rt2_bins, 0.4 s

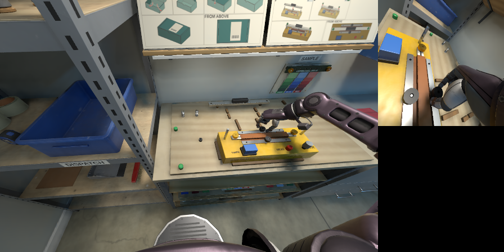R 478 -371 106, 0 0 -100, 64 77 0, 17, tips 15 19 105, 12 58 106, 6 38 58, -9 35 52, -18 34 47. Base. Camera 129 -9 546, 66 -4 -75, -7 -100 0

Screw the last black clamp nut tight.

0 128 128 128 128 128 128 232 117 135 127 139 121 127 128 128 128 128 128 128 128 128 128 128 128 128
